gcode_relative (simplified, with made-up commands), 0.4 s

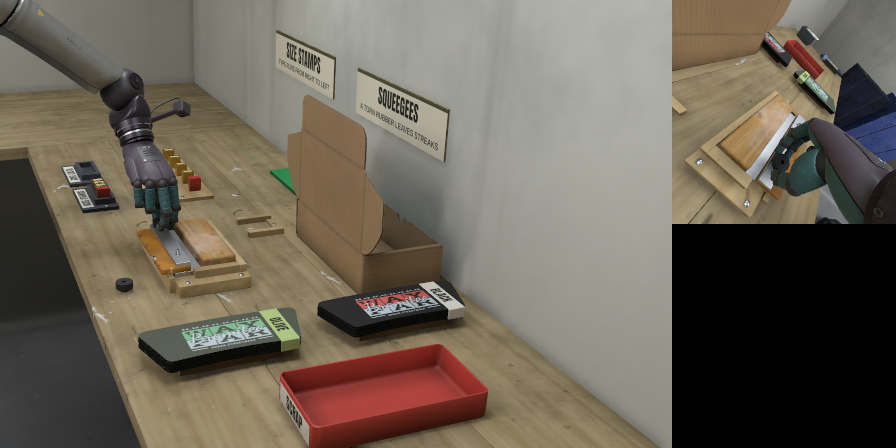R 585 40 67, 0 0 -100, 46 -89 -1, 22, tips 15 27 125, 24 64 126, 6 64 125, -10 40 66, -21 39 60. Base. Camera 685 -1385 631, 14 92 -37, 99 -13 4

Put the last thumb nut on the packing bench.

G91 G1 X-0.6 Y0.4 Z0.6 A0.2 B-0.2 C42.3 S5.2
M100 (thumb) 0.1 8.0 -2.7
M100 (index) -0.9 -3.1 -1.6
M100 (middle) -0.1 -3.7 -1.4
M100 (ring) 0.0 0.0 -4.1
M100 (little) 1.5 0.4 -3.8
